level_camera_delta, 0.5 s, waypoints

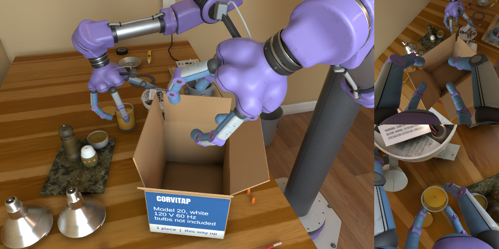R -224 602 801, 25 97 -7, -89 20 -40, 177, tips 0 -149 154, 40 -1 189, -3 47 178, -44 -1 187. L 29 318 434, -56 75 35, 9 -37 93, 87, tips 0 53 179, 53 0 178, 0 -53 178, -53 0 178. Camera 678, 1 64 77, 100 -1 0

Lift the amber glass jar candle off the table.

R494500495501504501501t500499499i491500498m500500500r509500498 L500500500500500500499t500500500i500500500m500500500r500500500
